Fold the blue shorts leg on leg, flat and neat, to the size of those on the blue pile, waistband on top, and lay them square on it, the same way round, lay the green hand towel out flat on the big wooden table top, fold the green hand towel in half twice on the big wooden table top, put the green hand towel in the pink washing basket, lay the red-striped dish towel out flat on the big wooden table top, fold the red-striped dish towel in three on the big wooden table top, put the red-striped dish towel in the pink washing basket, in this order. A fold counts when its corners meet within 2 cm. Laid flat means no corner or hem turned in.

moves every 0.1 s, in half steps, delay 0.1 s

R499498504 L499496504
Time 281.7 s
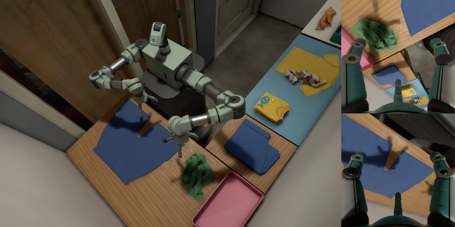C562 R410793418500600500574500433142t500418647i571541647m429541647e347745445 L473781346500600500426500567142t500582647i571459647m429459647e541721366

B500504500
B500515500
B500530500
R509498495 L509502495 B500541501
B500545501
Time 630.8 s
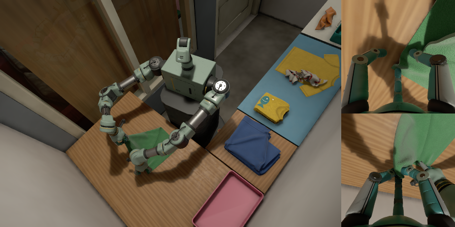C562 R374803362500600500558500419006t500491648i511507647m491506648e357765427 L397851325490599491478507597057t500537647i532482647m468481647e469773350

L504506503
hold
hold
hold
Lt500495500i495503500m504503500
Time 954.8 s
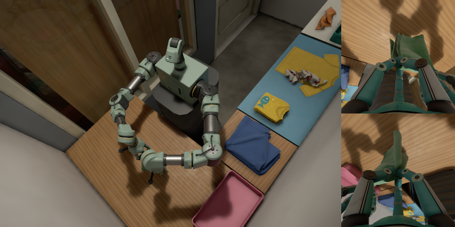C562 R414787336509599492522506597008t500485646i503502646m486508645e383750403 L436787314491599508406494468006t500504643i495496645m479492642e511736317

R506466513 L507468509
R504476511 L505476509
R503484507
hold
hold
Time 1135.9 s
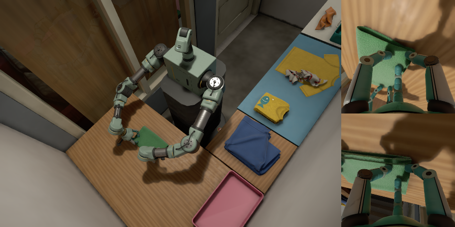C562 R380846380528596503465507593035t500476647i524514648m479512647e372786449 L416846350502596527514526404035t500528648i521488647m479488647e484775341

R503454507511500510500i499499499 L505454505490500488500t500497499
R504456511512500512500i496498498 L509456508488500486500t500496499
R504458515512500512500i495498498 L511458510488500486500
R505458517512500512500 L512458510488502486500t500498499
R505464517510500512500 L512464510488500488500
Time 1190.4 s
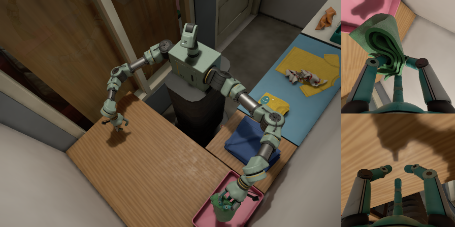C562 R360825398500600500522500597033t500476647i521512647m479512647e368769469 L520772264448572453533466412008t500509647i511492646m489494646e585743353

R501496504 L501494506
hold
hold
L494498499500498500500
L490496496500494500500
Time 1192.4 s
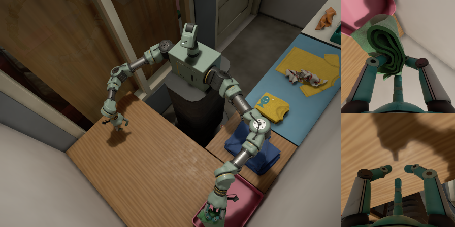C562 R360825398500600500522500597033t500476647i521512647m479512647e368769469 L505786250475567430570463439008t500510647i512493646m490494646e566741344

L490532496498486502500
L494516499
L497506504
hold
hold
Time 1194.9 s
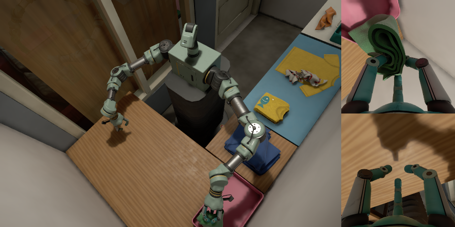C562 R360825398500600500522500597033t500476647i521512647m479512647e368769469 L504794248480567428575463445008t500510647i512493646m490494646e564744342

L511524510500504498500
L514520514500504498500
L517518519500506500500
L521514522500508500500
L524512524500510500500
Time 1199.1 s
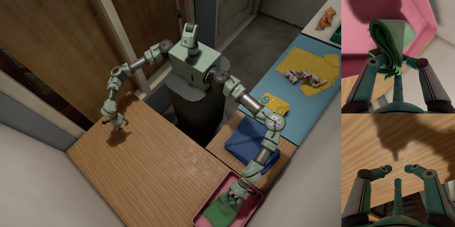C562 R360825398500600500522500597033t500476647i521512647m479512647e368769469 L533828273455576453536467413007t500509647i511492646m490494646e593757358

L517526517505510495500
L517526517505510493500
L517526517505508495500
L515526517505508493500
L515526517505508493500
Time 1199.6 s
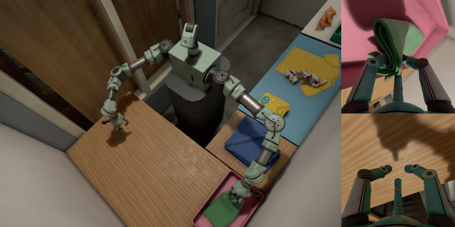C562 R360825398500600500522500597033t500476647i521512647m479512647e368769469 L537835276455579459529469409007t500509647i511492646m490494646e592758358

L516526515505508493500
L516526515507508493500
L516526515507506493500
L514524513505506493500
L512522512505506493500
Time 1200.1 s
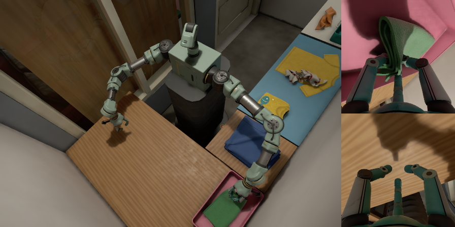C562 R360825398500600500522500597033t500476647i521512647m479512647e368769469 L540841278457583465523472407007t500509647i511492646m490494646e591759356

L509516510
L507510509503502494500
hold
hold
hold
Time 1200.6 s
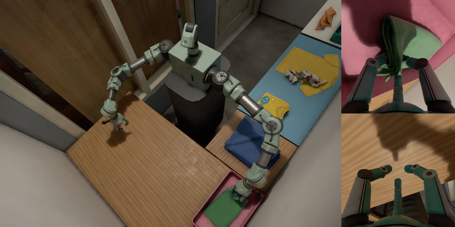C562 R360825398500600500522500597033t500476647i521512647m479512647e368769469 L542845280459586468520474405007t500509647i511491647m490494646e590759356

L499498504t500473481i468520473m532518473
L501500504502502498500t500487490i481513485m519511485
Lt500517500i509497499m491494499
L502500502503502496500t500534501i529485501m470482501
Lt500534501i533482500m466479501
L500498502503500496500t500531499i529483499m470482500
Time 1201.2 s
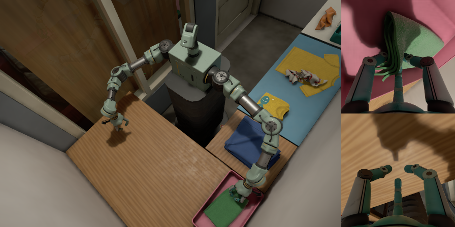C562 R360825398500600500522500597033t500476647i521512647m479512647e368769469 L542846280460587470518475405044t500531648i526485647m475486647e589759355

Lt500514499i513493499m487492499
L499498504t500505500i505497500m497498500
L501500504502500498500
L501498504503500496500t500499500
L499498504
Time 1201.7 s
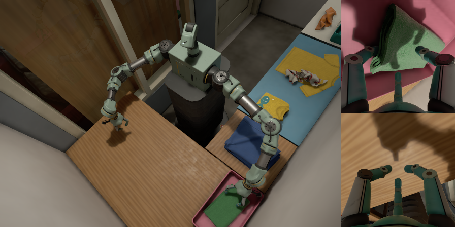C562 R360825398500600500522500597033t500476647i521512647m479512647e368769469 L543846280462588471518476405083t500550647i542476646m456475647e588759354

L499496504501500496500i504497501
hold
L499494504502500498500i504497501
L499494504502500498500i504497500
L500492502502500498500i504497500
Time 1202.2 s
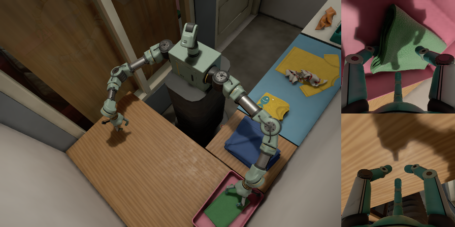C562 R360825398500600500522500597033t500476647i521512647m479512647e368769469 L543846280464589472517477404084t500550647i543475647m456475647e587759354

L500492502
L500492502501500496500
L499490504i500501500
L499490504503500496500i498502500
hold
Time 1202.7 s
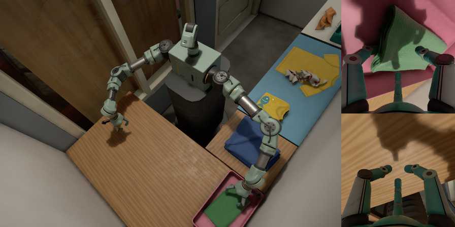C562 R360825398500600500522500597033t500476647i521512647m479512647e368769469 L543845280466590473517478404086t500550647i546473647m456475647e587759354

L500494502502500498500i498501500
L500494502500500498500
L500494502501500496500
L501494504503500496500
hold
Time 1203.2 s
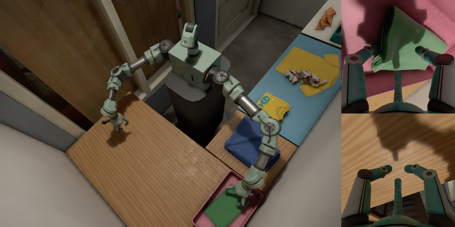C562 R360825398500600500522500597033t500476647i521512647m479512647e368769469 L543845280467591475516479404085t500550647i544475647m456475647e586758353

L501496504502500498500
hold
L500496502500500498500
hold
hold
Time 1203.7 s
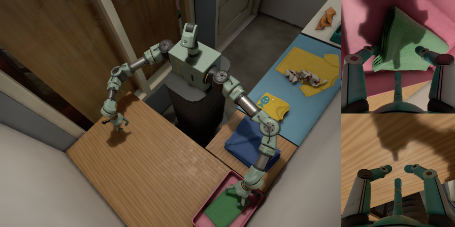C562 R360825398500600500522500597033t500476647i521512647m479512647e368769469 L543845280469592476516480403085t500550647i544475647m456475647e586758353

hold
L501494504
L501494506500500498500
L503492507503498496500
L505492507
L505488507
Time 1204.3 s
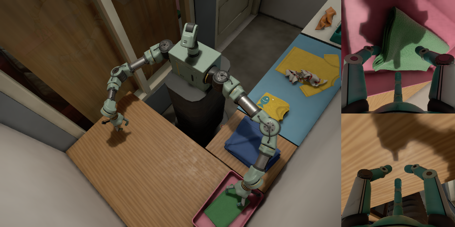C562 R360825398500600500522500597033t500476647i521512647m479512647e368769469 L543844281470593477517481403085t500550647i544475647m456475647e586758353

L503484507
L501478506
L501476504
L501476504
L499476504
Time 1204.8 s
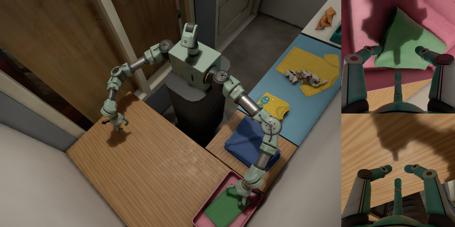C562 R360825398500600500522500597033t500476647i521512647m479512647e368769469 L544841281470593477517481403085t500550647i544475647m456475647e588757354

L499476504500498500500
L499476504
L499478504500496500500
L497478504
L497480504500496500500
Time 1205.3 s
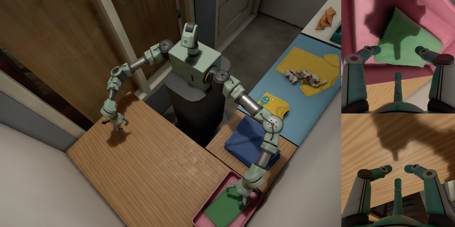C562 R360825398500600500522500597033t500476647i521512647m479512647e368769469 L544837281471593477518481403085t500550647i544475647m456475647e589757355

L498482502
L499484504
hold
L499490504
hold
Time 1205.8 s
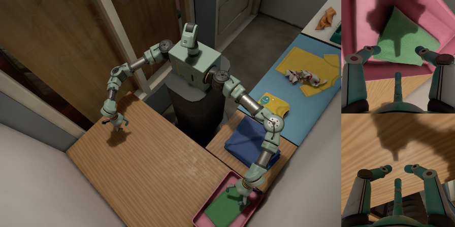C562 R360825398500600500522500597033t500476647i521512647m479512647e368769469 L544834281471593476520482404085t500550647i544475647m456475647e590756356

hold
hold
L497496504500496500500t500496500i496502500m504502500
L497496506500494500500t500488500i490506500m510506500
L495496507498490500500t500488500i490506500m510506500
L493496507498488502500t500488500i490506500m510506500
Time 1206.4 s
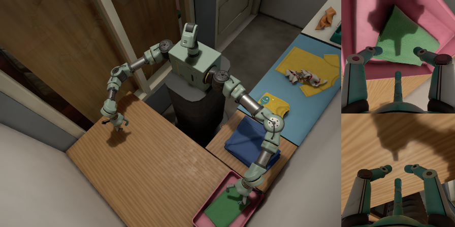C562 R360825398500600500522500597033t500476647i521512647m479512647e368769469 L543834282472593475522482404068t500541647i537479647m463479647e590756356

L490496509498486502500t500497499i496502499m504502499
L490498511498486502500t500488497i484509495m516509495
L492498511498486502500t500499500i498501500m502501500
L492498511498486502500t500489498i487507497m513507497
L490498511500486502500t500502501i503498502m497498502
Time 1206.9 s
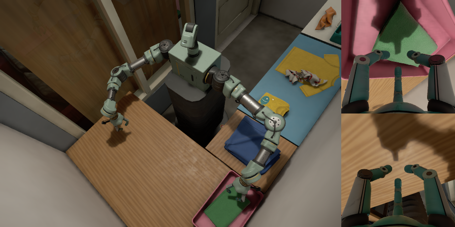C562 R360825398500600500522500597033t500476647i521512647m479512647e368769469 L542834283474592471533480408045t500531646i526485645m474485645e592757357

L488502512500486502500t500502501
L487506514498486500500m494497502
L489510514498486500500t500502501
L490508512498488502500
L492508509500490502500
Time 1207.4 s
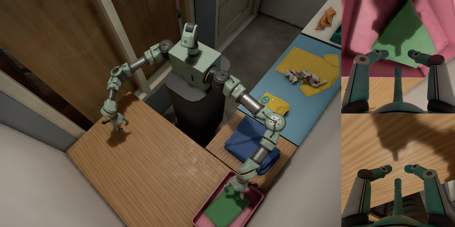C562 R360825398500600500522500597033t500476647i521512647m479512647e368769469 L539836285476592468542480412049t500533647i528484646m472484647e592757358

hold
hold
L499496504
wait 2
L499496504498500500500
L501500504
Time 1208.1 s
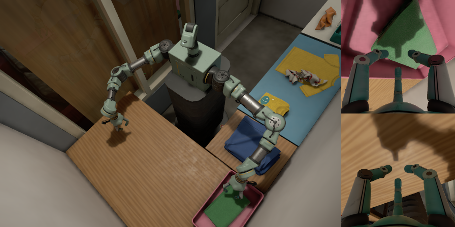C562 R360825398500600500522500597033t500476647i521512647m479512647e368769469 L539837285477591467545480413049t500533647i528484646m472484647e592757358

L501506504
L503510507
L503510507
L501510506
L501510506
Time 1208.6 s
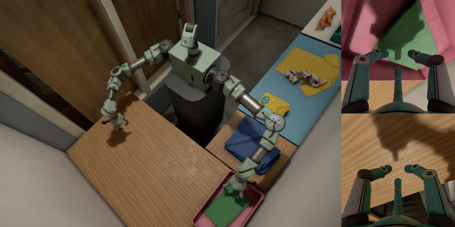C562 R360825398500600500522500597033t500476647i521512647m479512647e368769469 L539840286477591467545479413049t500533647i528484646m472484647e592757358

L501510506
L501510504
L501508504
L501508504
L501506504
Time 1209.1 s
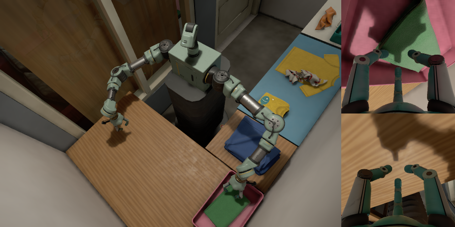C562 R360825398500600500522500597033t500476647i521512647m479512647e368769469 L539842286477591467545479413049t500533647i528484646m472484647e592758357

L500504502
L500502502
L500502502
L501502504
L501502504
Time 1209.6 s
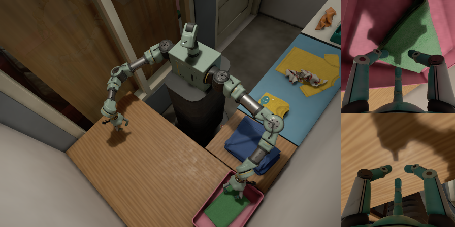C562 R360825398500600500522500597033t500476647i521512647m479512647e368769469 L539844286477591467545479413049t500533647i528484646m472484647e591758357

L499502504
L500502502i501500500
L500502502
L500502502
L500502502
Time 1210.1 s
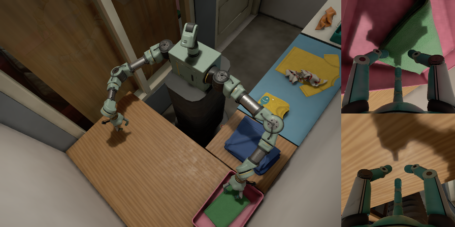C562 R360825398500600500522500597033t500476647i521512647m479512647e368769469 L539845286477591467545479413049t500533647i528484646m472484647e591758356

L500502502i502499501
L500504502
hold
hold
L500496502
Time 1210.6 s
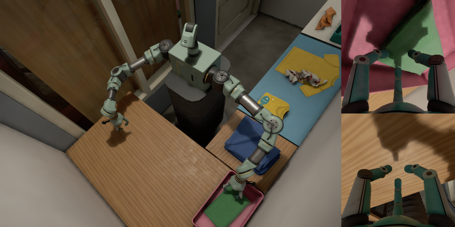C562 R360825398500600500522500597033t500476647i521512647m479512647e368769469 L539846286477591467545479413049t500533647i527484646m472484647e590758356

hold
Li503499502
hold
Li503499501
hold
L499498504i504499501
L499496504
L499494504
L497494504i504498501
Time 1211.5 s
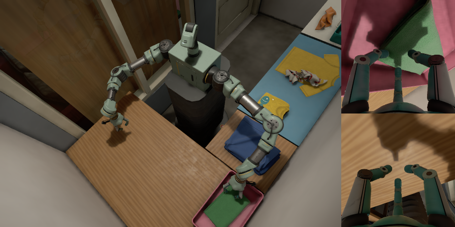C562 R360825398500600500522500597033t500476647i521512647m479512647e368769469 L539845286477591467545480413049t500533647i528484647m472484647e591758356

L497496506
L495496507
L495496507
L495496507
L495498507i502497500
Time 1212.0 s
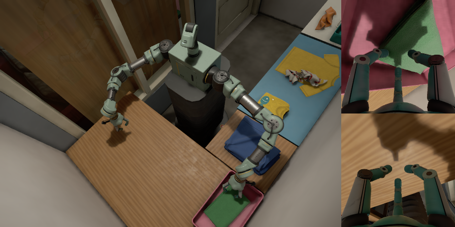C562 R360825398500600500522500597033t500476647i521512647m479512647e368769469 L539845287477591467545479413050t500533647i529484647m472484647e591758356

L494498509
L494498509500502500500
L494498509
L495496507i501497501
hold
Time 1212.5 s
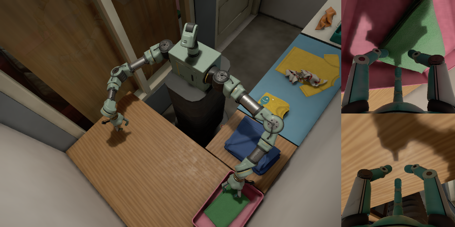C562 R360825398500600500522500597033t500476647i521512647m479512647e368769469 L537845288477591467544479412050t500533647i530484646m472484647e591758357

Li501497501
hold
hold
Li501498501
L500498502
L500500502
L498502502i500498500
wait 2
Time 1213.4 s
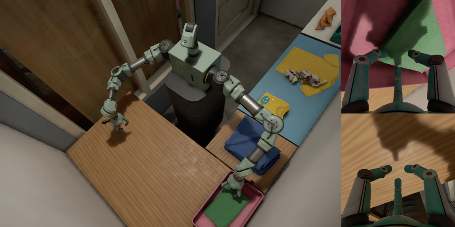C562 R360825398500600500522500597033t500476647i521512647m479512647e368769469 L537845288477591467544480412050t500533647i528483647m472484647e591758356

L500500502i501499501
L500502502
hold
L498502500
Li502499501
Li503499501
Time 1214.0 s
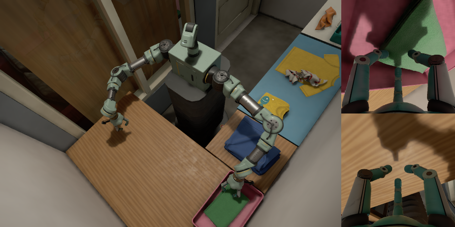C562 R360825398500600500522500597033t500476647i521512647m479512647e368769469 L537846288477591467544480412049t500533647i527483647m472484647e590758356

L500502502
hold
Li504499501
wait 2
L500492502
L500482502i505499501
L500466502
L499452504498500502500
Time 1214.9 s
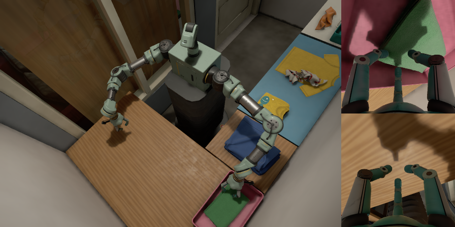C562 R360825398500600500522500597033t500476647i521512647m479512647e368769469 L537844288477592467544480412051t500533647i530483647m472484647e591758356

L495442503
L493440507i498500500
L487442506500500500500
L485446506i497501499
L485452504
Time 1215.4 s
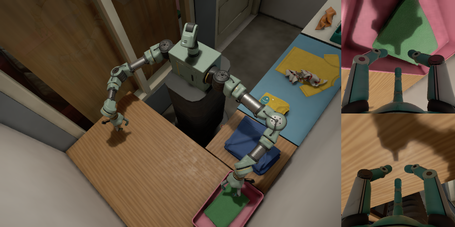C562 R360825398500600500522500597033t500476647i521512647m479512647e368769469 L535832288476591466544479413051t500533647i530483647m472484647e594757359

L487464504
L491476505
hold
hold
hold
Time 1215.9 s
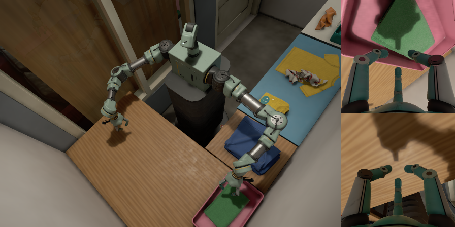C562 R360825398500600500522500597033t500476647i521512647m479512647e368769469 L533828288476591466544479413050t500533647i529484646m472484647e594756359

hold
hold
L500498502
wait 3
L498496502t500504500i504498500m496498500
L496496499500502500500t500513500i511494500m489493500
L494494497498504502500t500520500i518490500m482490500
L491494494498506502500t500525500i522487500m478487500
L489494494498508502500t500524500i524486500m476486500
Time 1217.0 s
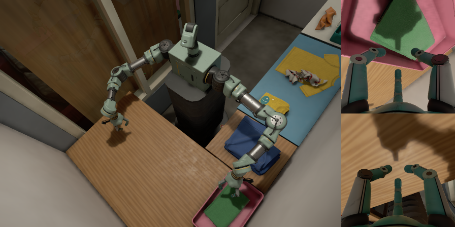C562 R360825398500600500522500597033t500476647i521512647m479512647e368769469 L532828288475591466543479412079t500548647i541477647m459477647e593756358

L487494494498510502500t500523500i523486500m477486500
L487494494498510502500m484491499
L485494493498510502500t500510499
L485496493498510502500t500507499
L485496493498512502500
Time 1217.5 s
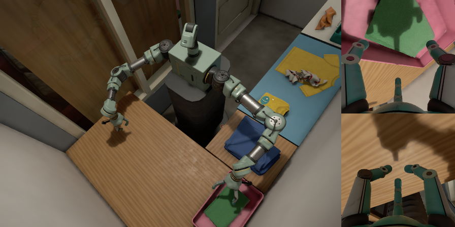C562 R360825398500600500522500597033t500476647i521512647m479512647e368769469 L529827286472590467537478410138t500576647i567461647m433462647e591756357

L485496491498512502500t500501500
L485494491498510502500
L485496491498510502500
L487496494498510502500
L485496493498510502500
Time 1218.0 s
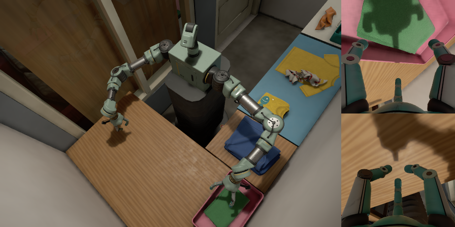C562 R360825398500600500522500597033t500476647i521512647m479512647e368769469 L526827283469589468530478407140t500578646i567461647m433461646e589756355

L485496491498510502500
L485496491498510502500
L485496493498510502500
L487496494498510502500
L487498494498510502500
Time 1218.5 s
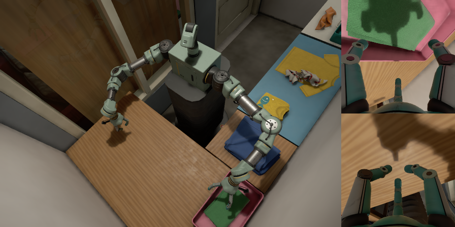C562 R360825398500600500522500597033t500476647i521512647m479512647e368769469 L523827281465589470523477405140t500578647i567461647m433461646e586756353

L485498491497512504500
L485500491499512504500
L485500491500510502500
L487502494500510502500
L485504493498510502500
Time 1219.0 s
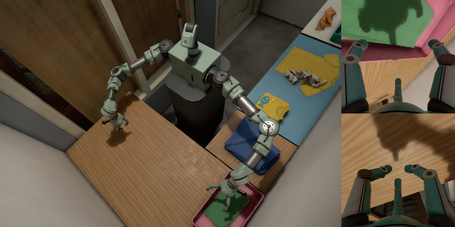C562 R360825398500600500522500597033t500476647i521512647m479512647e368769469 L520828279461588472515476404140t500578647i567461647m433461646e582756350

L485504493498510502500e474500484
L485506491498510502500e473496481
L485506491498510502500e470498483
L485508491498510502500e472504485
L487506494498510502500e474510485
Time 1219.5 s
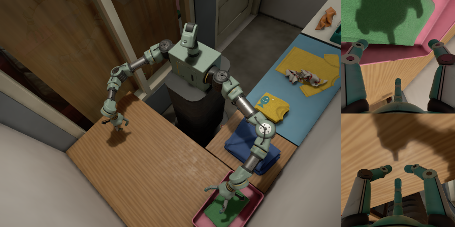C562 R360825398500600500522500597033t500476647i521512647m479512647e368769469 L516830276457587474508475403140t500578647i567461647m433461646e578756348

L487508494500510502500
L487508494500510502500
L487508494500510502500
L487506494498510502500
L490504496
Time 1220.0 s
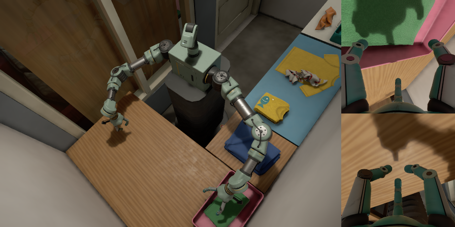C562 R360825398500600500522500597033t500476647i521512647m479512647e368769469 L513832274454586478501475403140t500578647i567461647m433461646e573758346

L492502499498504500500
L496500501500502500500
hold
hold
hold
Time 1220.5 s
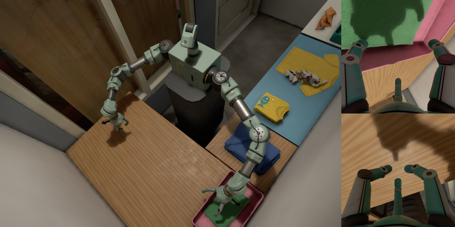C562 R360825398500600500522500597033t500476647i521512647m479512647e368769469 L512833273453586478498475403140t500578647i567461647m433461646e572759345

hold
L501500504
L501504504498502500500
L501510506
L499510504
L499510504
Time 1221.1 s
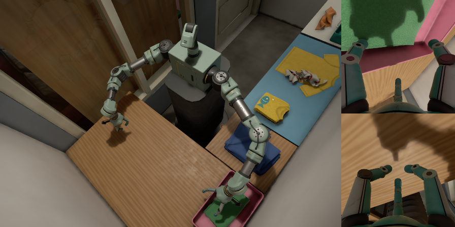C562 R360825398500600500522500597033t500476647i521512647m479512647e368769469 L512835274453586478497474404140t500578647i567461647m433461646e572760345

L500506502
L499504504
L499502504
L499502504
L499502504
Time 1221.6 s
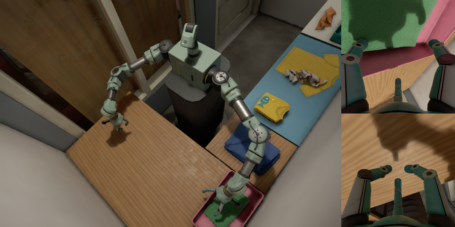C562 R360825398500600500522500597033t500476647i521512647m479512647e368769469 L512837274453586478497474404140t500578647i567461647m433461646e571761345

L499502504
L499502504
L502502502
L502502502
L500502502
